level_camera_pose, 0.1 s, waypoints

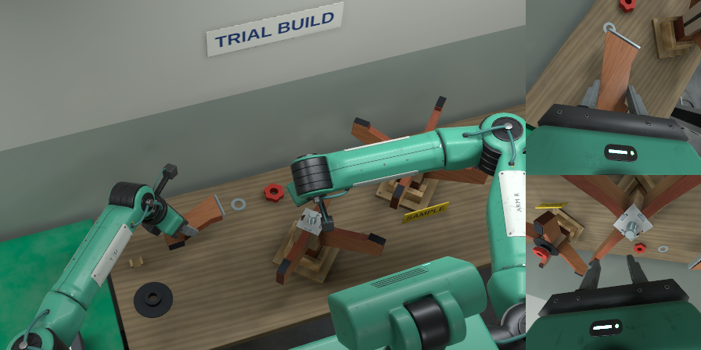R 144 1346 932, 15 87 47, -88 33 -34, 50. L -154 1452 904, 44 86 26, 68 -13 -73, 49. Base. Camera 2368, 1 81 58, 100 -2 0
R536837483515587547412533466050 L462863476544586526568487427049 B500500500

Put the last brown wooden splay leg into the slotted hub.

R528832471500570571452562438050 L477846461550586513570469436040
